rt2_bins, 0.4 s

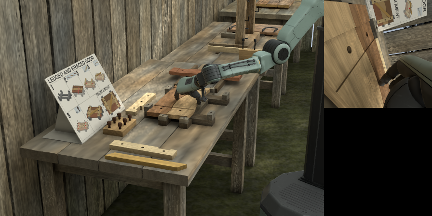R 609 -387 58, -54 -34 -77, 42 -90 10, 60, tips 20 5 149, 20 112 151, 8 54 76, -14 51 67. Base. Camera 2256 1099 870, -66 -66 -36, -71 71 -1

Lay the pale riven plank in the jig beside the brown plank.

0 128 128 128 128 128 128 103 128 123 128 127 133 127 128 128 130 128 127 130 128 128 128
